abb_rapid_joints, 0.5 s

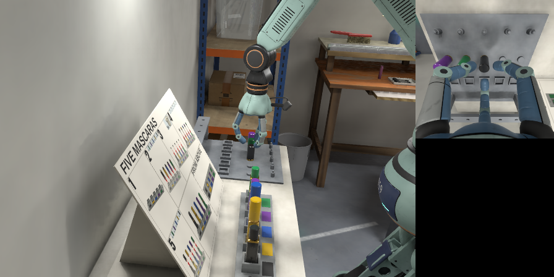R joints 18 30 111 4 31 -82, 424 -142 67, 0 0 -100, 48 88 0, 36, tips 0 -26 146, 23 13 146, -22 13 146. Torso joints 280. Base. Camera 430 977 559, 10 -91 -41, -99 -13 4
MoveAbsJ [17.6,30.3,111.2,4.2,31.4,-82.2], vmax, fine, tool0;
g_MoveTo 35.8;
Set_thumb [0.0,-25.9,146.2];
Set_index [22.6,12.7,146.3];
Set_middle [-22.5,13.0,146.5];
Set_torso [280.0];
Set_base [0.0,0.0,0.0];

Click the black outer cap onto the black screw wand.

MoveAbsJ [17.6,31.9,110.9,4.2,29.9,-82.1], vmax, fine, tool0;
g_MoveTo 27.5;
Set_thumb [0.0,-21.9,146.2];
Set_index [18.6,10.7,146.3];
Set_middle [-18.5,11.0,146.5];
Set_base [-0.1,0.0,0.0];
